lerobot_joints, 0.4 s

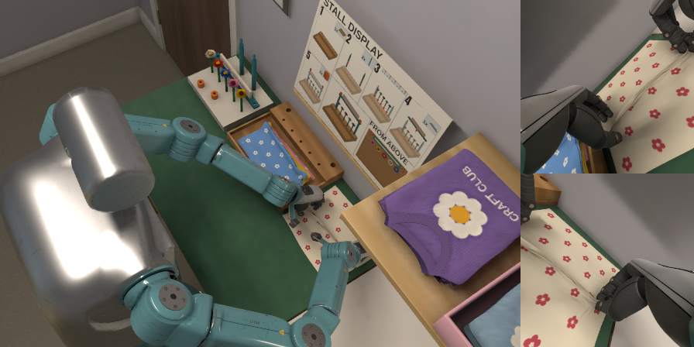R joints 63 39 -82 76 35 -46 58, 593 -249 14, -1 0 -100, 100 -2 -1, 0, tips 15 32 123, 21 45 124, 5 44 123. L joints 63 -5 -84 54 20 -61 73, 571 -51 17, 1 0 -100, -100 2 -1, 32, tips 15 -24 125, 21 -70 125, 4 -70 125. Torso joints 314. Base. Camera 64 -550 1399, 28 42 -86, 85 -53 2
{"right_j1.pos": 62.8, "right_j2.pos": 38.8, "right_j3.pos": -82.4, "right_j4.pos": 76.0, "right_j5.pos": 34.7, "right_j6.pos": -45.7, "right_j7.pos": 58.3, "right_grip.pos": 0, "right_thumb_x.pos": 14.8, "right_thumb_y.pos": 32.4, "right_thumb_z.pos": 123.4, "right_index_x.pos": 21.3, "right_index_y.pos": 44.9, "right_index_z.pos": 123.7, "right_middle_x.pos": 4.9, "right_middle_y.pos": 43.7, "right_middle_z.pos": 123.5, "left_j1.pos": 62.7, "left_j2.pos": -4.8, "left_j3.pos": -83.7, "left_j4.pos": 53.7, "left_j5.pos": 20.1, "left_j6.pos": -61.4, "left_j7.pos": 72.8, "left_grip.pos": 33, "left_thumb_x.pos": 15.5, "left_thumb_y.pos": -23.5, "left_thumb_z.pos": 124.8, "left_index_x.pos": 21.1, "left_index_y.pos": -69.9, "left_index_z.pos": 125.5, "left_middle_x.pos": 4.0, "left_middle_y.pos": -70.1, "left_middle_z.pos": 125.1, "t1.pos": 313.8, "forward.pos": 0.0, "left.pos": 0.0, "turn_left.pos": 0.0}

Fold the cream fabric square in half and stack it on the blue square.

{"right_j1.pos": 62.6, "right_j2.pos": 38.7, "right_j3.pos": -82.5, "right_j4.pos": 75.6, "right_j5.pos": 34.4, "right_j6.pos": -45.3, "right_j7.pos": 58.4, "right_grip.pos": 0, "right_thumb_x.pos": 19.3, "right_thumb_y.pos": 65.6, "right_thumb_z.pos": 108.3, "right_index_x.pos": 18.2, "right_index_y.pos": 25.1, "right_index_z.pos": 112.2, "right_middle_x.pos": 5.1, "right_middle_y.pos": 34.5, "right_middle_z.pos": 117.8, "left_j1.pos": 62.6, "left_j2.pos": -5.1, "left_j3.pos": -83.7, "left_j4.pos": 52.8, "left_j5.pos": 20.0, "left_j6.pos": -60.9, "left_j7.pos": 72.7, "left_grip.pos": 33, "left_thumb_x.pos": 15.3, "left_thumb_y.pos": -23.7, "left_thumb_z.pos": 124.8, "left_index_x.pos": 21.1, "left_index_y.pos": -69.8, "left_index_z.pos": 125.5, "left_middle_x.pos": 4.0, "left_middle_y.pos": -70.0, "left_middle_z.pos": 125.1, "t1.pos": 313.6, "forward.pos": -0.1, "left.pos": 0.0, "turn_left.pos": 0.0}
